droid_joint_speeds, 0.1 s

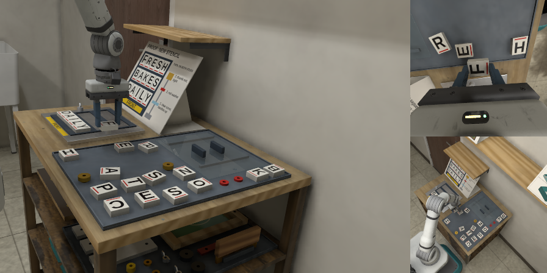R joints -23 33 116 -1 31 120, 493 185 90, 0 -1 -100, -99 10 0, 47. Torso joints 546. Base. Camera 72 -747 434, 61 71 -35, 78 -62 9

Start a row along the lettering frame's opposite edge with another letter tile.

[-0.34, 0.36, -0.78, 0.03, 0.46, 0.21, 0.65, 0.000, 0.000, 0.000, 0.00]
